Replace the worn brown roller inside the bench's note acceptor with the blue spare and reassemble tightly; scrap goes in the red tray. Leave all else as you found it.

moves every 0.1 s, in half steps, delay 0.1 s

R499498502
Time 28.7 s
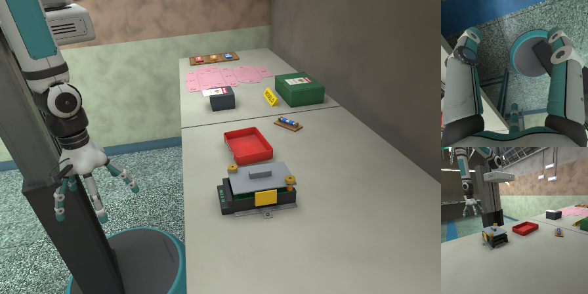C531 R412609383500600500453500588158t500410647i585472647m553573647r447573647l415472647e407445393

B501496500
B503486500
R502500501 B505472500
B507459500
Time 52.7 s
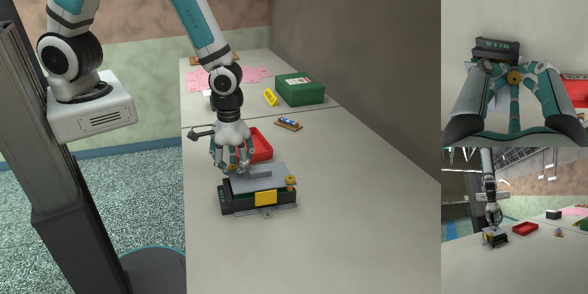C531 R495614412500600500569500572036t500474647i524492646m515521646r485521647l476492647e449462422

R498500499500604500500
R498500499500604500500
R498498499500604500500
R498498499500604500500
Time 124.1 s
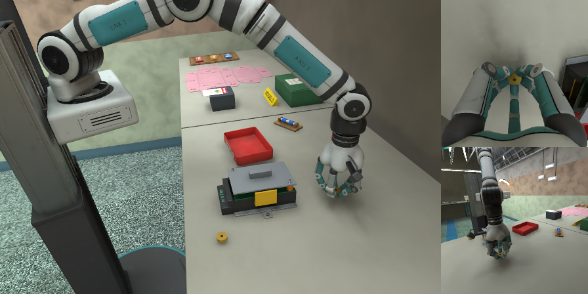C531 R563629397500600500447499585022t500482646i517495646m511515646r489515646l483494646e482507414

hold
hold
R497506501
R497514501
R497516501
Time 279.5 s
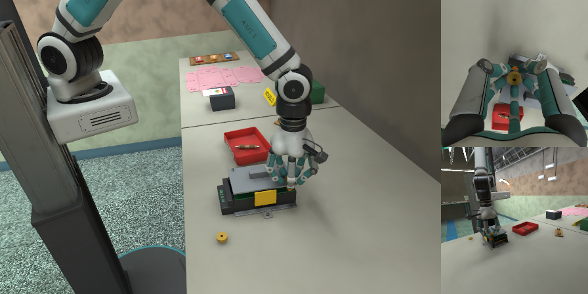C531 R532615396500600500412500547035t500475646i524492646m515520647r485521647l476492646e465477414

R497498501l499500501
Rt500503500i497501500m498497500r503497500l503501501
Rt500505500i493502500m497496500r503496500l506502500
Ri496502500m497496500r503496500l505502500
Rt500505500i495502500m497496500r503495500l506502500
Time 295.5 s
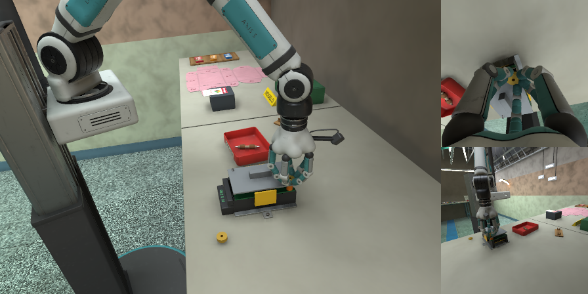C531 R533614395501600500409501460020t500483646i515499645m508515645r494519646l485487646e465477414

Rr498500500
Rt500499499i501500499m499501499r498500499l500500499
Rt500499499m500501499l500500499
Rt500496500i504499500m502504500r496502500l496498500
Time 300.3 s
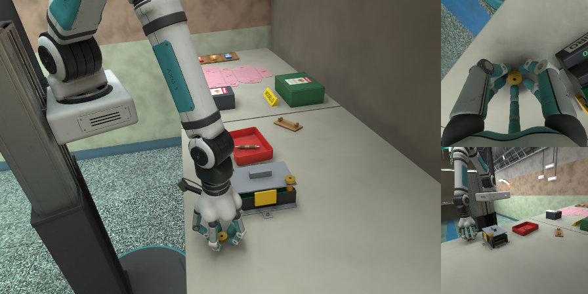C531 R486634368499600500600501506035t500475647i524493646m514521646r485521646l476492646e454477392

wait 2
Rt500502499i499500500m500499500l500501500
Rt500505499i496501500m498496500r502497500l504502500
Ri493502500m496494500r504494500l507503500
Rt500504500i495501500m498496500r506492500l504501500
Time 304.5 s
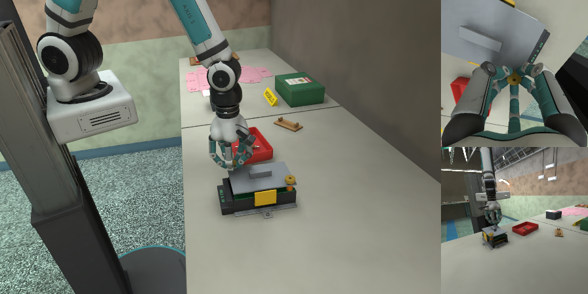C531 R495612413500600500409500542020t500481646i518494646m511514645r490514646l482494646e447460422

hold
hold
R499498497
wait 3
R498500499
R498504499
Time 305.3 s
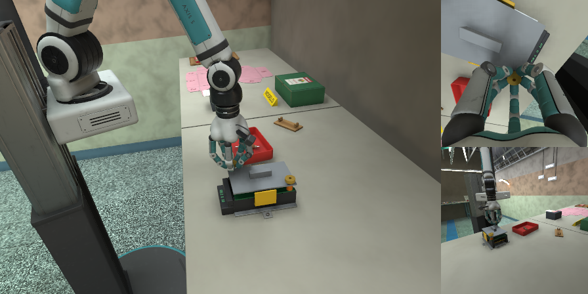C531 R495612412500600500409500542020t500481646i518494646m511514645r490514646l482494646e447460422

R500508500
R499508502
R497506501
R498506499
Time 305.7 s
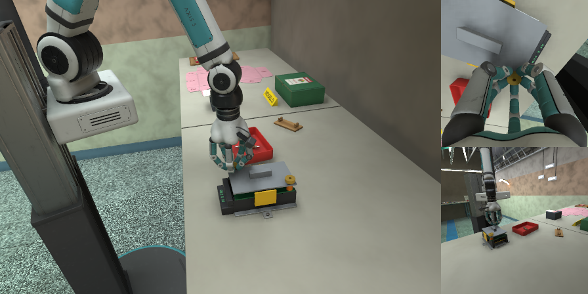C531 R495614412500600500409500542020t500481646i518494646m511514645r490514646l482494646e448461422

R498506499t500510494m493491494r509490493l514501493
hold
R498500499
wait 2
R498500499500544500500
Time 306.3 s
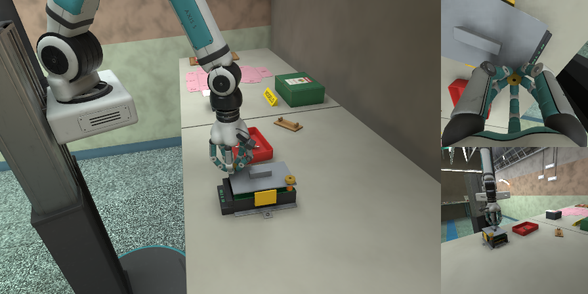C531 R495615412500600500409500542020t500481645i518494646m511514645r490514646l482494646e449461422

R498500499500588500500
R498500499500604500500
R498500499500606500500
R498500499500606500500
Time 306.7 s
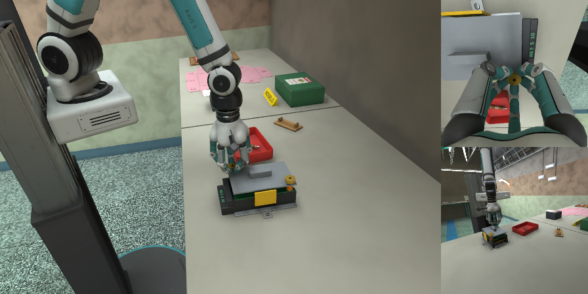C531 R495615412500600500442500581020t500481645i518494646m511514645r490514646l482494646e449461422

R498500499500606500500
R496500498500606500500
R496500498502606501500
R496500498502606501500
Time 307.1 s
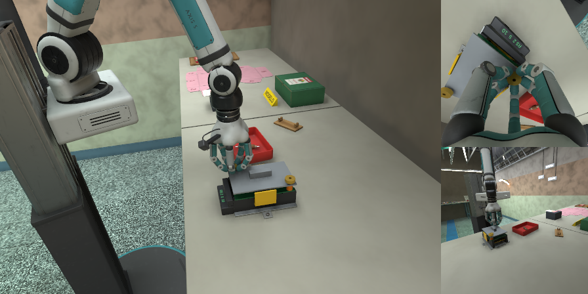C531 R495615412500600500527500596020t500481645i518494646m511514645r490514646l482494646e449462422

R496500498500606500500
R496500500500606500500
R496500500500606500500
R496500500500606500500i484502492m492492495r508489493
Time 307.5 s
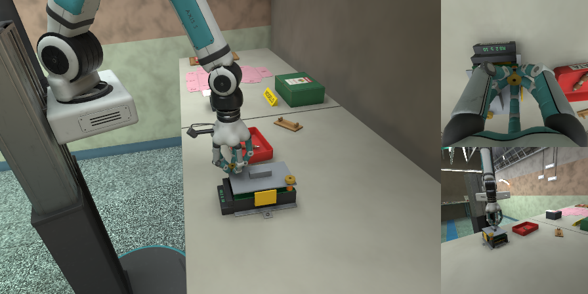C531 R496615412500600500582500557020t500481645i518494646m511514645r490514646l482494646e449462422

R496500500500606500500
R496500500500606500500
R496500500502606501500
R496500500502606501500
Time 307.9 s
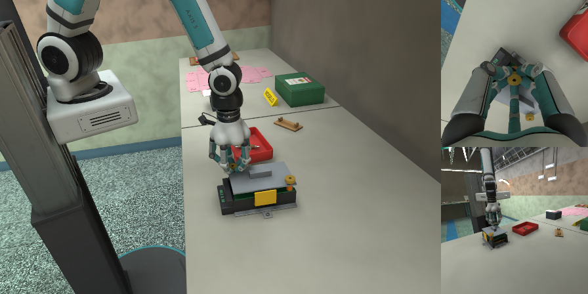C531 R496615412500600500596500471020t500481645i518494646m511514646r490514646l482494646e449462422

R496500500500606500500
R496500500500606500500
R497500501500606500500
R497500501500606500500
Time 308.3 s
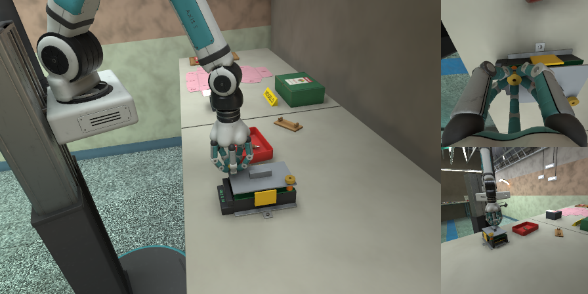C531 R495615412500600500546500411020t500481645i518494646m511514646r490514646l482494646e449462422

R497500501500606500500
R497500501500606500500
R497500501500606500500
R497500501501606498500
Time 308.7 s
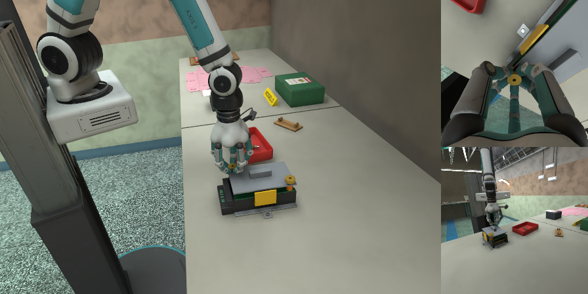C531 R495615412500600500479500402020t500481645i518494646m511514646r490514646l482494646e450462422

R497500501501606498500
R497500501500606500500
R499500502500604500500
R499500502500604500500
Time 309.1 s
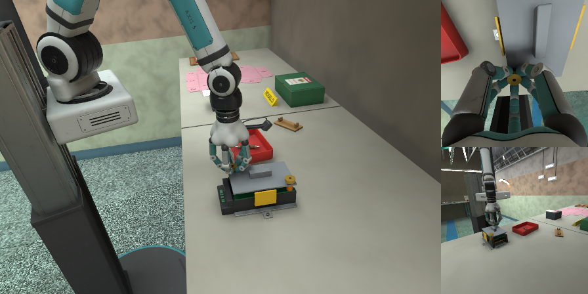C531 R495615412500600500415500447020t500481645i518494646m511514646r490514646l482494646e449462422

R500500500500578500500
R500500500500536500500
hold
hold
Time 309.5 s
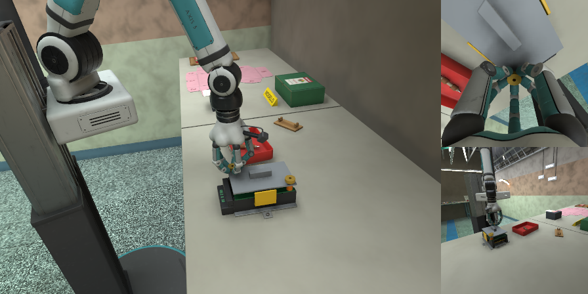C531 R495615412500600500400500499020t500481645i518494646m511514646r490514646l482494646e449462422

R498500499500498500500t500507497i488502494m494494496r505492495l510501495
R498500499500494500500t500502499i497501498m498498499r502498499l503500499
R500500500500488500500t500499500i501500500m500501500r500501500l499500500
R500502500500478500500m501501500r500501500
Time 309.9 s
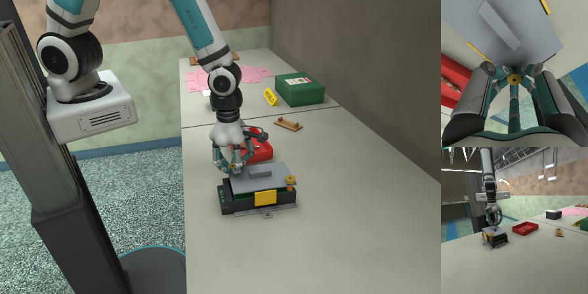C531 R495615412500600500400500497021t500481645i518494646m511514646r489514646l482494646e449462422

R498502499500448500500t500499500i500499500l499500500
R498500499500414500500i500499500m501501500r500501500
R498498499500398500500t500497500i502498500m502502500r499503500l497499500
R498498499500396500500t500497499r499503499
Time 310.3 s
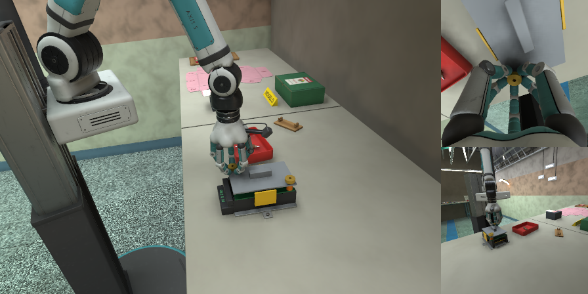C531 R495615412500600500408500460025t500479646i520494647m512516646r488516647l481493646e450462422

R498498499500396500500r499502500
R499498502500396500500t500499500i503499500m502503500r498503500l498499500
R499498502500396500500t500499501l498499500
R498498499500396500500i502500500
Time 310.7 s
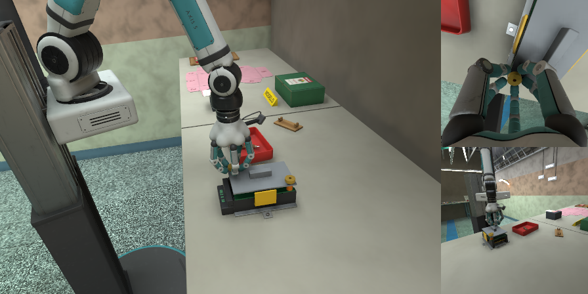C531 R495615412500600499464499407030t500476645i522492646m514518646r487518646l478493646e450462422

R498498499502396501500t500499501
R498498499502396501500r499501500
R498498499500396500500
R498498499500396500500
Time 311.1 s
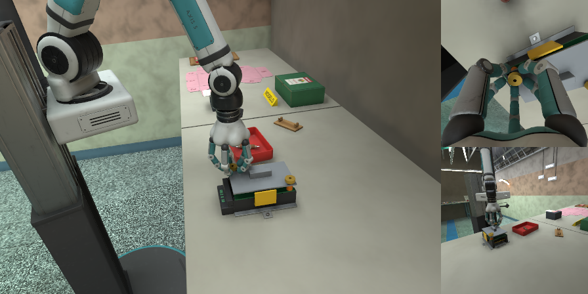C531 R495615412500600500540500408034t500475646i524492646m515520646r486520646l477492646e450462422

R498498499500396500500
R498500499500396500500
R498500499500396500500
R498498499500396500500
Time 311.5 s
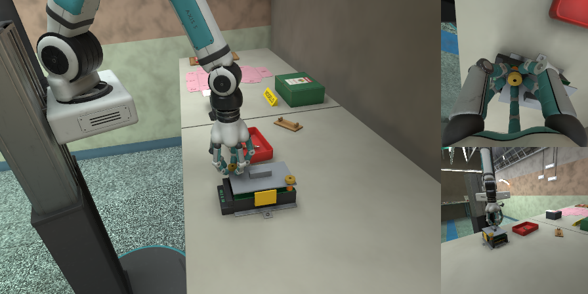C531 R495615412500600500596500472035t500475646i524492646m515520646r485521646l476492646e450462422

R500498500500396500500
R497498501500396500500
R497498501500396500500
R498498499500396500500
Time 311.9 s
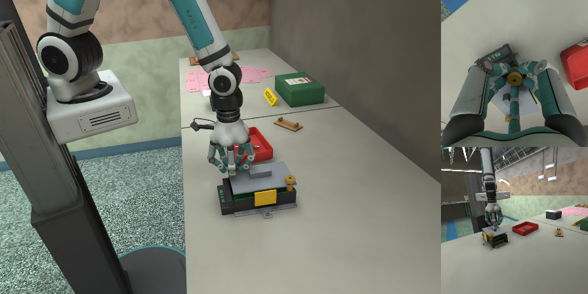C531 R495615412500600500592500539035t500475646i524492646m515520646r485521646l476492646e449462422

R498498499500396500500
R498498499500396500500
R498498499500396500500
R498498499500396500500
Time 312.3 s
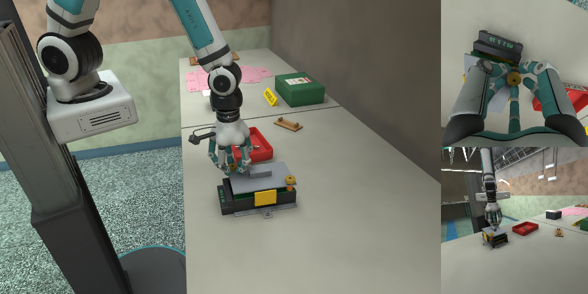C531 R495615412500600500537500593035t500475646i524492646m515520646r485521646l476492646e449462422

R500498500500396500500
R500498500500396500500
R497498501500396500500
R497498501501396498500
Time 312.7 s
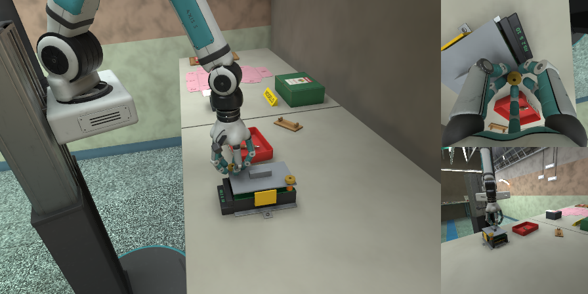C531 R495614412500600500461500592035t500475646i524492646m515520646r485521646l476492646e449462422

R498498499501398498500
R498500499500424500500
R498500499500464500500
hold
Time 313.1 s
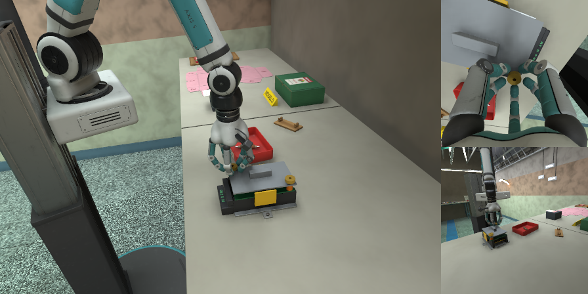C531 R495614412500600500411500545035t500475646i524492646m515520646r485521646l476492646e449461422

hold
Rl499500500
Rt500503500i497501500m498498500r502498500l503501500
Rt500507500i495501500m496495500r504495500l506502500
Rt500507500m494493500r506492500l509503500
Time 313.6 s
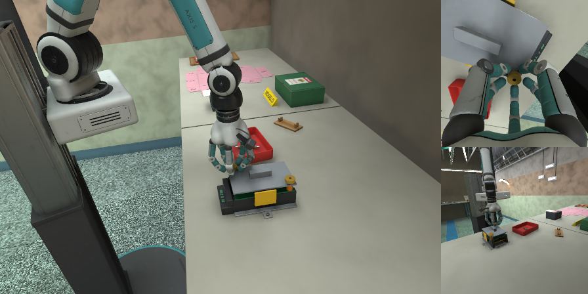C531 R495615412500600500409500542032t500476646i523493647m514519646r486520646l477492646e449461422

Ri495502500m497496500r502496500l504502500
Rt500499500i495502500m497496500r503496500l504502500
Rt500501499i497501499m499499499r501499499l501501499
Rt500506497i495502496m496494496r504494496l507502496
Rt500511495i490504493m493490493r508489493l512504493
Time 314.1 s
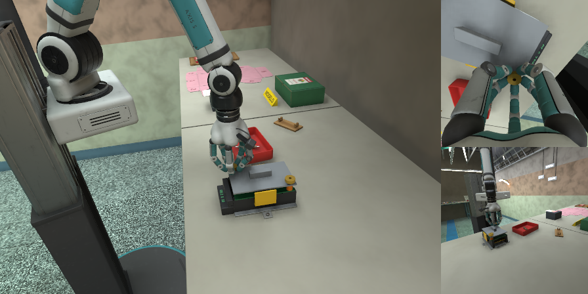C531 R495614412500600500409500542024t500479647i518494647m511515647r489516647l482494647e449461422

Rt500511495i488504493m492489493r508488493l514505493
hold
R498498499500528500500
R498498499500570500500
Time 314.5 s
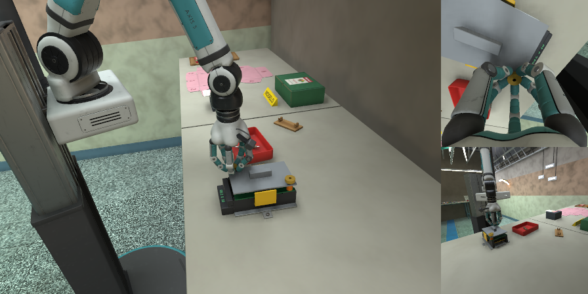C531 R495615412500600500409500542021t500481646i518494646m510515646r490515646l483494646e449462422

R498498499500596500500l513503493
R498498499500604500500i489505494m491489493r507487492
R498498499500606500500t500511495i487506493m490488492r508486492l515504492
R498498499500606500500
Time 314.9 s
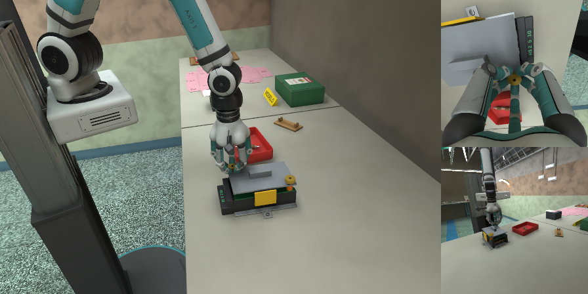C531 R495615412500600500452500588021t500481646i517493646m511514646r490515646l483495646e449462422

R498498499500606500500
R497498501500606500500r508486491l515504491
R497498501500606500500
R498498499502606501500
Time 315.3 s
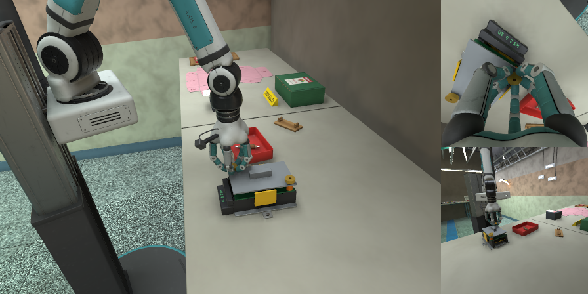C531 R495615412501600500538500592021t500481647i517494646m510514646r490515646l483495646e449461422

R498498499502606501500
R496496500500608500500
R496496500500606500500
R497498501500606500500i488506493r507485491
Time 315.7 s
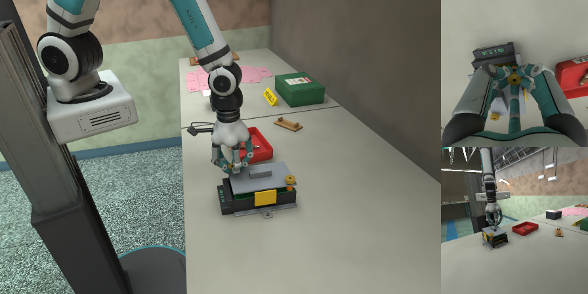C531 R495615412500600500589500546021t500481647i517494646m510515646r490515646l483495646e449461422

R497498501500606500500
R497496501500606500500
R497496501500606500500
R496496498501606498500
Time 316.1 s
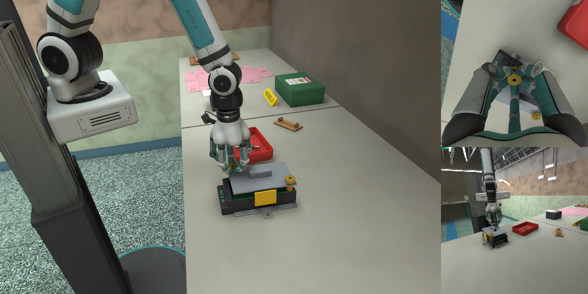C531 R495615412500600500595500469021t500481647i517494646m510515646r489515646l483495646e449462422

R496496500501606498500
R497496501500606500500
R497496501502606501500
R497496501501606498500
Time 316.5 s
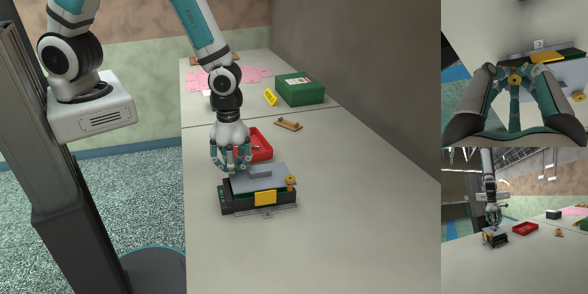C531 R495615412500600500535500406021t500482647i517494646m510515646r489515647l483495646e449462422

R497496501500606500500
R497496501500606500500
R497496501500606500500
R497496501500606500500
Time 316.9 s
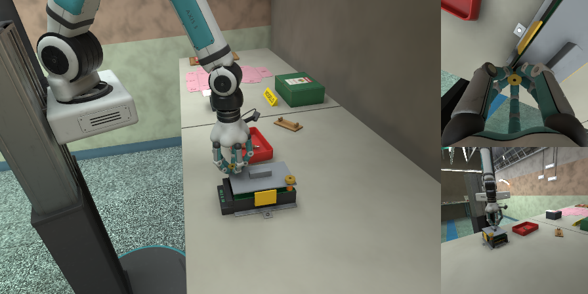C531 R495615412500600500467500406021t500481647i518494646m510515646r489515646l483495646e449462422

R497496501500606500500
R497496501501606498500
R497496501501606498500
R497496501500594500500
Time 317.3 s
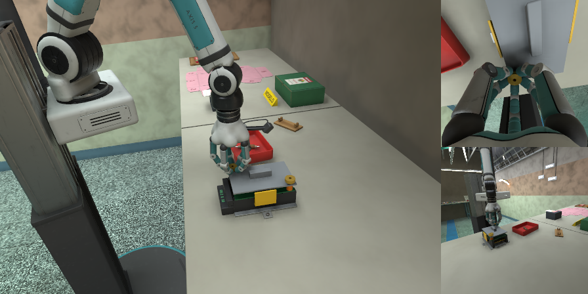C531 R495615412500600500410500457021t500481647i518494646m510515646r489515646l483495646e449462422

R497496501499554502500
hold
R497496501500502500500
hold
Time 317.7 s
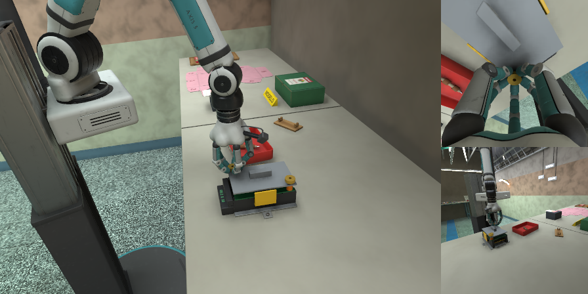C531 R495615412500600500400500500021t500481647i518494646m510515646r489515646l483494646e450462422

Rt500507496i492503496m494491495r505490495l510502495
R497496501500496500500t500502499i498501499m499498499r501498499l502501499
R498496499500492500500t500499500i501500500m500501500r500501500l499500500
R498496499501488498500m500501500r499501500
R497498501501474498500t500499500m500501500l499500500
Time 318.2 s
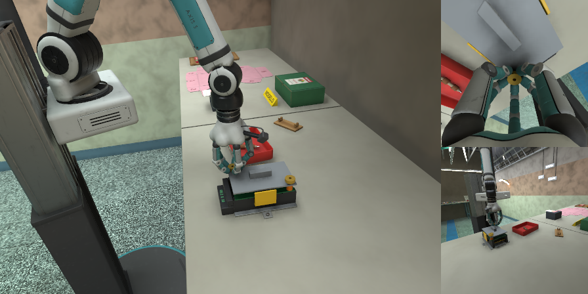C531 R495615412500600500400500498023t500480647i519494646m511515647r489516647l482494647e449462422

R497498501498438499500i501500499m501500499r499501499
R498498499498408499500t500497499i503499499m503502499r498503499l497499499
R498498499500398500500t500495499i506498500m505504499r497504500l495499500
R498498499500398500500t500496500m504504500l495499500
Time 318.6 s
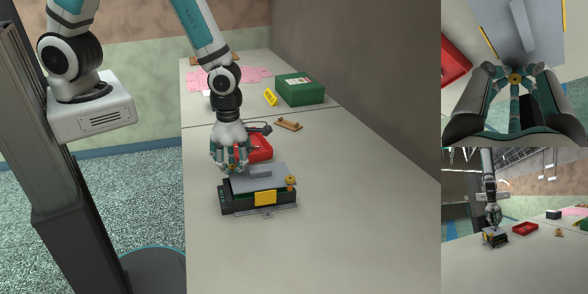C531 R495614412500600500410500457026t500478647i520494646m512517647r488517646l480493647e449461422

R498500499500396500500i503499501
R498500499500396500500m500501500
R498498499500396500500i499500500
R498498499500396500500i499500500
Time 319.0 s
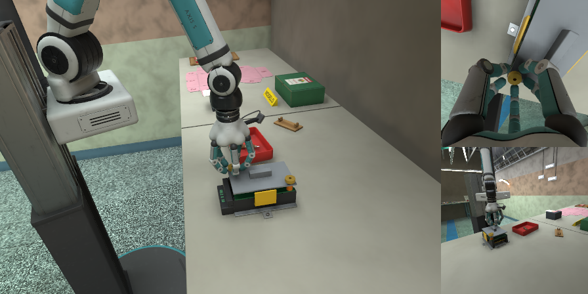C531 R495615412500600500476500403035t500474647i525492647m515521646r486520646l476492647e449461422

R497498501500396500500
R497500501500396500500
R500500500500396500500
R498498499500396500500
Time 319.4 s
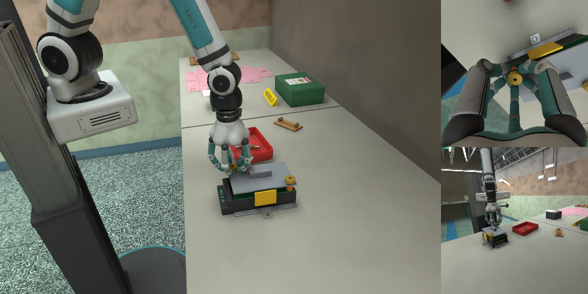C531 R495615412500600500542500409035t500474647i524492646m515521646r486520646l476492647e449461422

R498498499500396500500
R498498499500396500500
R498500499500396500500
R498498499500396500500
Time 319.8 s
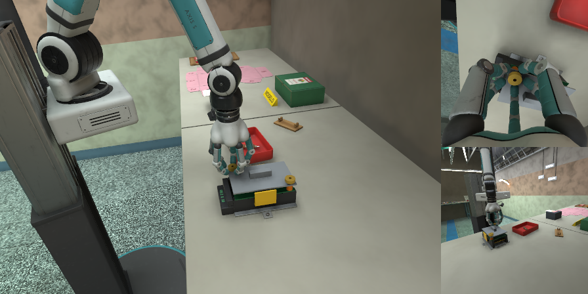C531 R495615412500600500594500466035t500474647i524492646m515521646r486520646l476492647e449461422

R500498500500396500500
R500498500498396499500
R498500499498396499500
R497498501500396500500
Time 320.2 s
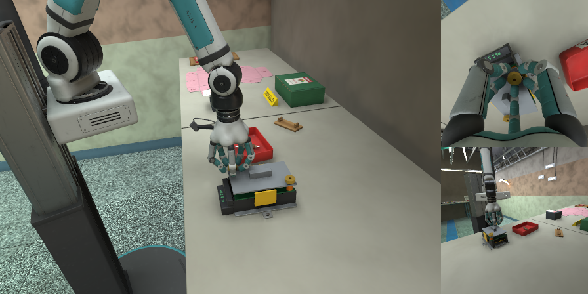C531 R495615412500600500591500542035t500474647i524492646m515521646r486520646l476492647e449462422

R497498501500396500500
R498498499500396500500
R498500499500396500500
R498500499500396500500
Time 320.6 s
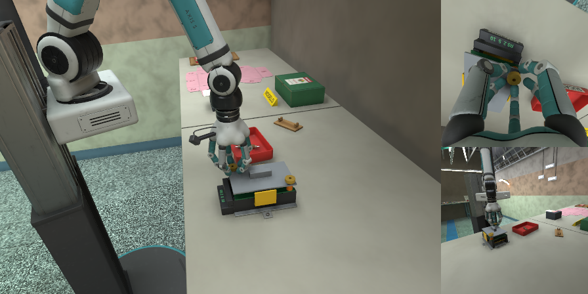C531 R495615412500600500525500597035t500474647i524492646m515521646r486520646l476492647e449462422

R498498499500396500500
R498498499500396500500
R498498499500396500500
R498500499500396500500
